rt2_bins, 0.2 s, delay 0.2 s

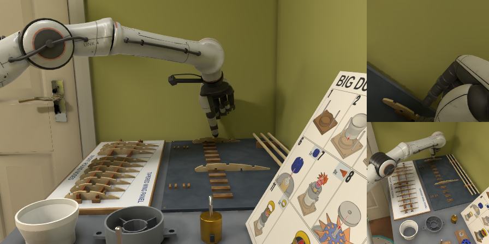R 800 417 48, 16 7 -98, 25 96 11, 8, tips 21 45 177, 22 88 178, 9 62 106, -14 57 94, -30 55 85. Base. Camera 535 -631 288, 15 97 -19, 99 -16 -3

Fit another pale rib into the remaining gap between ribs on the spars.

0 128 128 128 128 128 128 241 128 128 128 128 128 128 128 128 128 128 128 128 128 128 128 128 128 128
